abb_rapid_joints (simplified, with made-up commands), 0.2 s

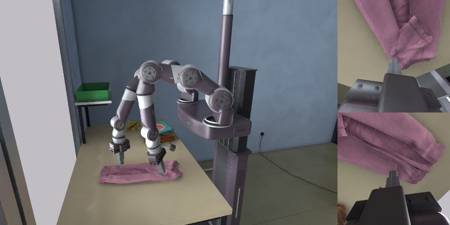R joints -17 52 38 61 -1 28 -99, 487 -59 47, 1 0 -100, 89 45 0, 0. L joints -16 54 17 114 40 11 -63, 294 92 56, -26 -6 -96, -61 -77 21, 0. Torso joints 808. Base. Camera 498 962 639, -25 -92 -30, -96 26 0
T_ROB_R: MoveAbsJ [-17.1,52.4,37.8,61.4,-0.7,28.1,-98.9], v10, fine, tool0;
T_ROB_R: g_MoveTo 0.0;
T_ROB_L: MoveAbsJ [-16.2,53.8,17.1,113.8,40.0,11.3,-63.4], v10, fine, tool0;
T_ROB_L: g_MoveTo 0.0;
Set_torso [808.2];
Set_base [0.0,0.0,0.0];

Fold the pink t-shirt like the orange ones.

T_ROB_R: MoveAbsJ [-16.2,52.3,37.2,61.1,0.4,29.4,-96.6], v40, fine, tool0;
T_ROB_R: g_MoveTo 15.0;
T_ROB_L: MoveAbsJ [-15.9,55.1,12.3,114.6,30.1,12.0,-59.2], v150, fine, tool0;
T_ROB_L: g_MoveTo 15.0;
Set_base [0.2,0.1,0.0];
